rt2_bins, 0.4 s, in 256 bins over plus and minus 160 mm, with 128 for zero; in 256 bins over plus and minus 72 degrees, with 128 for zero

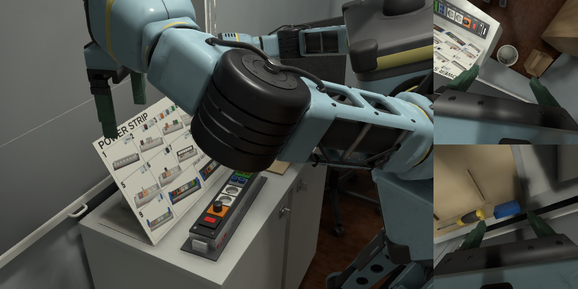R 590 -424 112, 6 -3 -100, 44 90 0, 88. L 508 264 459, 0 0 -100, 0 100 0, 110. Base. Camera 227 821 753, 20 -84 -51, -98 -22 -2

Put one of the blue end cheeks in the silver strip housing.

0 133 126 119 128 128 135 51 128 128 128 128 128 128 1 128 128 128
